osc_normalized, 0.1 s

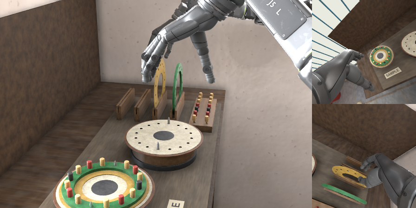R 555 -370 246, 1 24 -97, 100 -5 0, 25, tips 15 27 124, 24 67 126, 6 67 125, -10 40 66, -21 39 59. L 414 318 395, 0 0 -100, -100 5 0, 96, tips 15 12 123, 21 -106 124, 4 -106 125, -13 -107 122, -28 -104 102. Base. Camera 347 998 620, 15 -91 -39, -99 -16 0

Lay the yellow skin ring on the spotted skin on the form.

[-0.001, 0.004, -0.047, 0.000, 0.000, 0.000, 0.67, 0.000, 0.000, 0.000, 0.000, 0.000, 0.000, 0.000, 0.000, 0.000, 0.000, 0.000, 0.000, 0.000, 0.000, 0.000, 0.000, 0.000, 0.000, 0.000, 0.000, 0.000, -1.00, 0.000, 0.000, 0.000, 0.000, 0.000, 0.000, 0.000, 0.000, 0.000, 0.000, 0.000, 0.000, 0.000, 0.000, 0.000, 0.000, 0.000, 0.000]
